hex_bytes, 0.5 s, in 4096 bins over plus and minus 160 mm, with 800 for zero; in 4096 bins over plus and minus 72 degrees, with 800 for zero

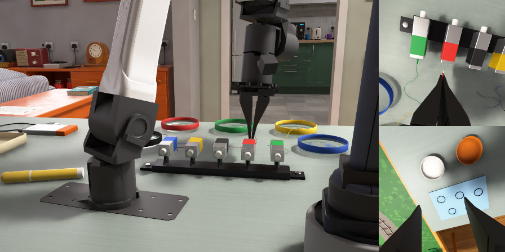R 561 98 590, 1 100 3, -95 0 32, 75. L 106 170 610, -9 98 -16, -98 -5 20, 2. Camera 217, -1 24 97, 100 2 0

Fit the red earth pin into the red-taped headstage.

80080080080080080000082B8068098177FF80EFFF
